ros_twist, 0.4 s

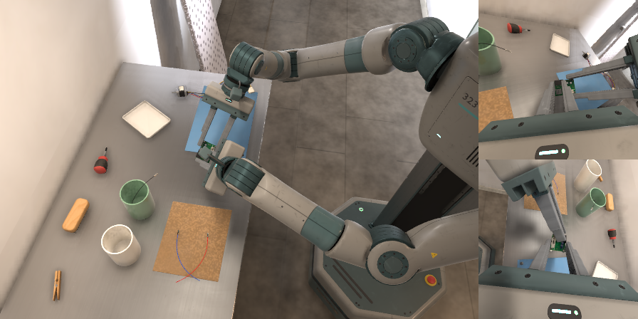R 543 -455 998, 56 11 -82, 56 -78 28, 39. L 577 -438 987, -1 -78 -63, -79 -38 48, 18. Camera 834 91 1851, -32 -45 -83, -81 58 0

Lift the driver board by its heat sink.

right_twist: {linear: {x: 0.001, y: 0.000, z: -0.001}, angular: {x: -0.01, y: -0.01, z: 0.00}}
right_gripper: {position: 0.060}
left_twist: {linear: {x: 0.000, y: 0.000, z: 0.000}, angular: {x: 0.00, y: 0.00, z: 0.00}}
left_gripper: {position: 0.000}
